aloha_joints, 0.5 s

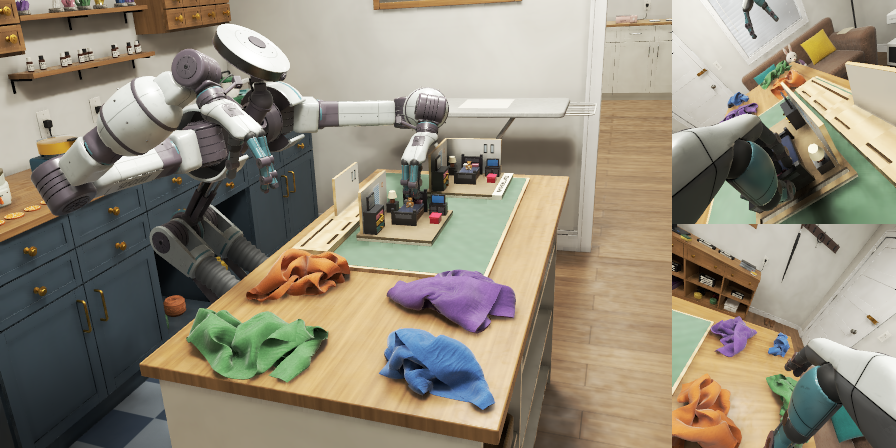R joints 133 99 -60 116 -97 93 -145, 523 -605 300, 1 1 -100, 93 -36 1, 119, tips 21 -14 152, 30 130 154, 6 130 155. L joints 118 42 -74 109 101 -66 -22, 672 4 92, 1 -2 -100, -6 100 -2, 20, tips 21 -38 153, 33 -78 155, 9 -78 155. Torso joints 276. Base. Camera 1311 -1730 670, -44 83 -34, 90 44 -7
[2.066, 0.733, -1.290, 1.905, 1.765, -1.152, -0.379, 0.17, 0.021, -0.038, 0.153, 0.033, -0.078, 0.155, 0.009, -0.078, 0.155, 2.319, 1.733, -1.053, 2.031, -1.695, 1.616, -2.525, 1.00, 0.021, -0.014, 0.152, 0.030, 0.130, 0.154, 0.006, 0.130, 0.155, 0.276, 0.000, 0.000, 0.000]

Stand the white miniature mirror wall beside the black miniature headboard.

[2.121, 0.738, -1.276, 1.928, 1.777, -1.169, -0.308, 0.17, 0.021, -0.037, 0.154, 0.033, -0.078, 0.154, 0.009, -0.078, 0.155, 2.319, 1.735, -1.053, 2.033, -1.695, 1.615, -2.525, 1.00, 0.021, -0.014, 0.152, 0.030, 0.130, 0.154, 0.006, 0.130, 0.155, 0.277, 0.000, 0.000, 0.000]
